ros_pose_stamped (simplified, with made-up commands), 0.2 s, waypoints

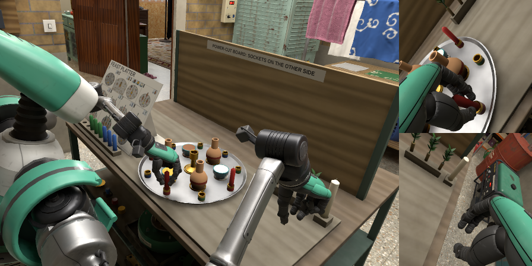R 448 -460 207, -1 0 -100, 99 -12 -1, 23, tips 15 28 124, 24 66 125, 6 66 125, -10 40 66, -22 39 59. L 421 -59 68, 4 0 -100, -90 43 -4, 9, tips 15 -34 124, 25 -56 126, 5 -60 125, -10 -43 56, -22 -42 51. Base. Camera -29 -672 620, 61 65 -45, 75 -65 7
right_pose: {position: {x: 0.4480, y: -0.4600, z: 0.2071}, orientation: {x: -0.749, y: -0.663, z: 0.003, w: 0.001}}
right_gripper: {position: 0.0233}
right_thumb: {thumb_x: 0.0152, thumb_y: 0.0277, thumb_z: 0.1240}
right_index: {index_x: 0.0239, index_y: 0.0658, index_z: 0.1252}
right_middle: {middle_x: 0.0065, middle_y: 0.0662, middle_z: 0.1251}
right_ring: {ring_x: -0.0097, ring_y: 0.0401, ring_z: 0.0658}
right_little: {little_x: -0.0216, little_y: 0.0391, little_z: 0.0590}
left_pose: {position: {x: 0.4209, y: -0.0587, z: 0.0678}, orientation: {x: -0.535, y: 0.845, z: -0.010, w: 0.018}}
left_gripper: {position: 0.0095}
left_thumb: {thumb_x: 0.0150, thumb_y: -0.0337, thumb_z: 0.1243}
left_index: {index_x: 0.0246, index_y: -0.0559, index_z: 0.1255}
left_middle: {middle_x: 0.0054, middle_y: -0.0604, middle_z: 0.1253}
left_ring: {ring_x: -0.0099, ring_y: -0.0432, ring_z: 0.0558}
left_little: {little_x: -0.0218, little_y: -0.0418, little_z: 0.0510}
base: {forward: 0.0000, left: 0.0000, turn_left: 0.000}

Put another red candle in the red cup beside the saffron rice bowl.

right_pose: {position: {x: 0.4480, y: -0.4599, z: 0.2072}, orientation: {x: -0.749, y: -0.663, z: 0.003, w: 0.001}}
right_gripper: {position: 0.0229}
right_thumb: {thumb_x: 0.0154, thumb_y: 0.0276, thumb_z: 0.1240}
right_index: {index_x: 0.0234, index_y: 0.0659, index_z: 0.1252}
right_middle: {middle_x: 0.0065, middle_y: 0.0665, middle_z: 0.1251}
right_ring: {ring_x: -0.0097, ring_y: 0.0402, ring_z: 0.0656}
right_little: {little_x: -0.0213, little_y: 0.0391, little_z: 0.0586}
left_pose: {position: {x: 0.4211, y: -0.0588, z: 0.0694}, orientation: {x: -0.535, y: 0.845, z: -0.010, w: 0.018}}
left_gripper: {position: 0.0135}
left_thumb: {thumb_x: 0.0150, thumb_y: -0.0317, thumb_z: 0.1243}
left_index: {index_x: 0.0246, index_y: -0.0581, index_z: 0.1256}
left_middle: {middle_x: 0.0054, middle_y: -0.0625, middle_z: 0.1254}
left_ring: {ring_x: -0.0100, ring_y: -0.0426, ring_z: 0.0560}
left_little: {little_x: -0.0213, little_y: -0.0414, little_z: 0.0514}
base: {forward: 0.0000, left: -0.0001, turn_left: 0.000}
